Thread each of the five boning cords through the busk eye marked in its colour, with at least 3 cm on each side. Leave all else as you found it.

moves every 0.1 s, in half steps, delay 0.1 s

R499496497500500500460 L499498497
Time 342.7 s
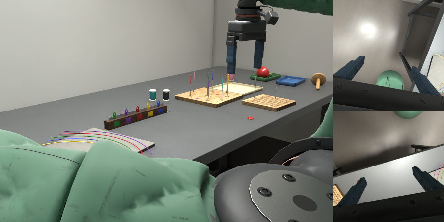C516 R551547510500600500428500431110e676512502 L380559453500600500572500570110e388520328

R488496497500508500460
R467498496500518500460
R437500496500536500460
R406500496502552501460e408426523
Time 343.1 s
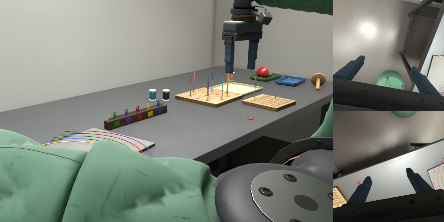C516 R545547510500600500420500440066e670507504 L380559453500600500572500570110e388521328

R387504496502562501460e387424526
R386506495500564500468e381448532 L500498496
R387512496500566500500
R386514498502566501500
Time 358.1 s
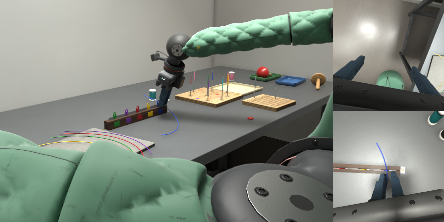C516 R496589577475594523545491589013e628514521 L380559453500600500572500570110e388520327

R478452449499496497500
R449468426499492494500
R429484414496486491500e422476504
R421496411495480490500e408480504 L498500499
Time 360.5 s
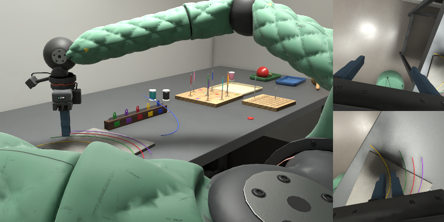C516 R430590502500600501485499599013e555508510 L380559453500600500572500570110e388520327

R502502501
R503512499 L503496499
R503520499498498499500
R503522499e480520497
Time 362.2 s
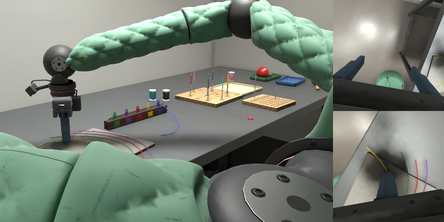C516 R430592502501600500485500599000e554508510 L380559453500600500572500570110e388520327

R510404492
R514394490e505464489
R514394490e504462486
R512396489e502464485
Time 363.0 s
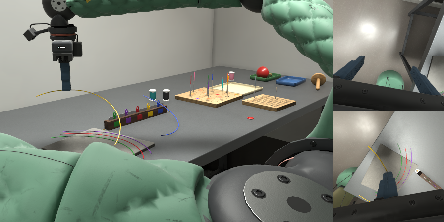C516 R434556499500600500485500599000e561492506 L380559453500600500572500570110e388520327

R504488500
R503496499
hold
hold
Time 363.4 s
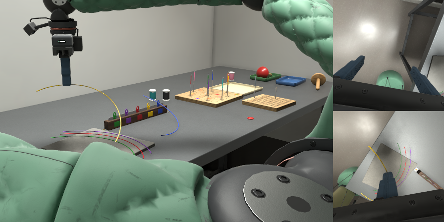C516 R434555499501600500485500599000e561491506 L380559453500600500572500570110e388520327

hold
R504498500
R506498501
hold
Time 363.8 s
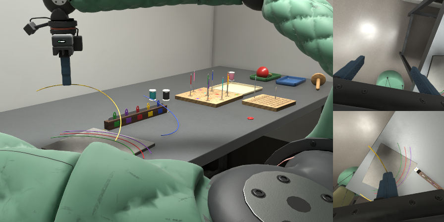C516 R434555499501600500485500599000e561491506 L380559453500600500572500570110e388520327

hold
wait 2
R517498511
R535498524499502502500
R559496541499506502500
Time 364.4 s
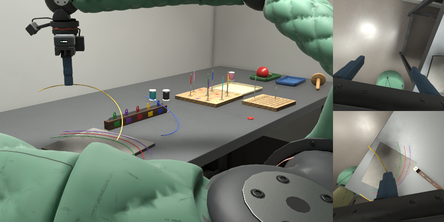C516 R437555501500600500485500599000e564492507 L380559453500600500572500569110e388520328

R578496553500512500500e557508521
R589496562500522500500e569506522
R593496562500530500500e572508521
R594498565500536500500e572512521
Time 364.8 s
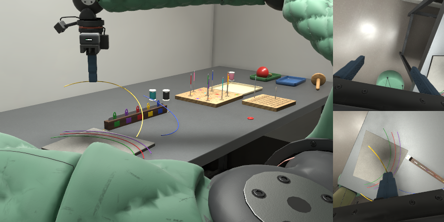C516 R454555513500600500499500600000e581491512 L380559453500600500572500570110e388521327

R595498566500538500500e574512518
R596500569500538500500e573512515
R594498565500536500500 L503498499
R594502568501536498500
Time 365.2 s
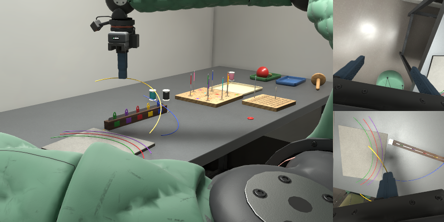C516 R475555529499600500529500596000e600492515 L380559453500600500572500570110e388521327

R592510564501536498500
R588524564500536500500e557524510
R581538562500538500500e551526508
R575556558500538500500e540534511
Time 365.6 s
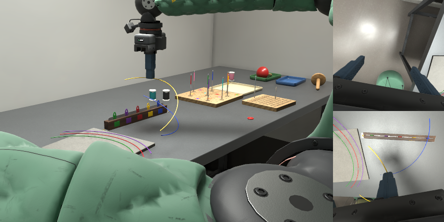C516 R491560541499600500550500586000e616496516 L380559453500600500572500570110e388521327

R568570554500536500500e532540513
R562580552501532498500
R553580552501526498500
R539576548500516500500
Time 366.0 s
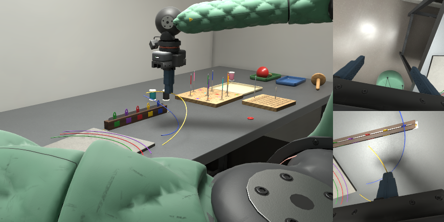C516 R503577553500600500569500573000e625504518 L380559453500600500572500570110e388521327

R522568544
R499546532e465520511
R482522517
R481502505
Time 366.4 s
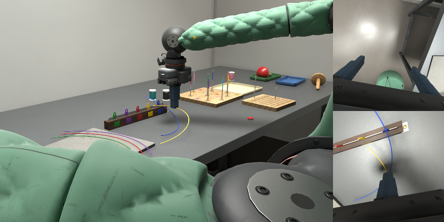C516 R504588560500600500571500571000e623508520 L380559453500600500572500569110e388521327

L500496496
R501496498
hold
hold
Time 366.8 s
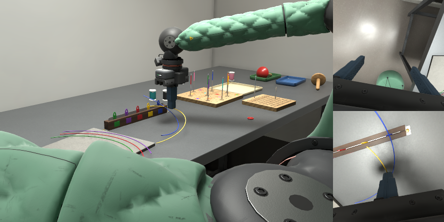C516 R504588560500600500571500571000e623508520 L380559453500600500572500569110e388521327

hold
R498496496
R496494495
R496494495
hold
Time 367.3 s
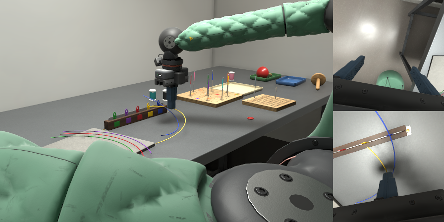C516 R503587560500600500571500571000e622508520 L380559453500600500572500570110e388521327

hold
R502496501
R503496507
R501494506
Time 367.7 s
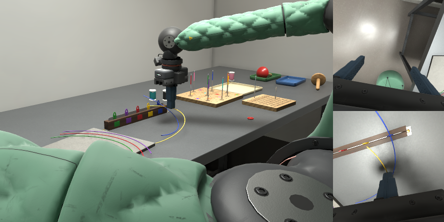C516 R503587561500600500571500571000e622508520 L380559453500600500572500570110e388521327

hold
R495496497
R494496499
R492496497
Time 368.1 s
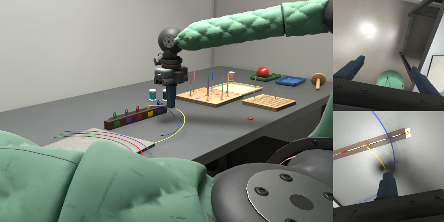C516 R502587561500600500570500571000e621508520 L380559453500600500572500570110e388521327

R494496499
R493498500503498502500
R488502504507494504500
R478506510513486510500
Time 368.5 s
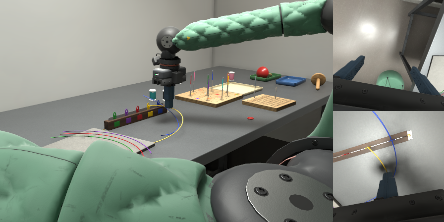C516 R500588562498600502569500572000e620509520 L380559453500600500572500570110e388521327

R469508516519478514500
R463508517523474516500
R462504516523474516500
R459500517522474518500
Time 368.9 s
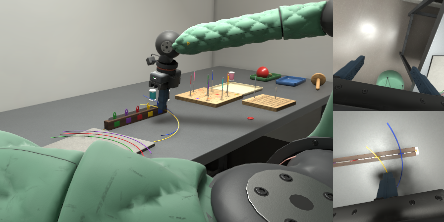C516 R493590566486598514556496582000e621511521 L380559453500600500572500570110e388521327

R462494516522476518500
R472494511516482512500e486508503
R485494505509490508500e485502502
Re482504503
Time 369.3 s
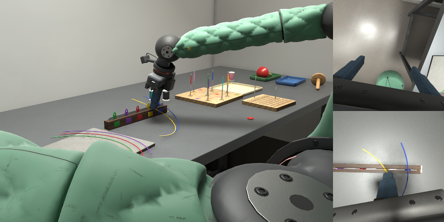C516 R487590568475594522546491589000e621511521 L380559453500600500572500570110e388521327

R498496499
hold
hold
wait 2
R501498498501500498513
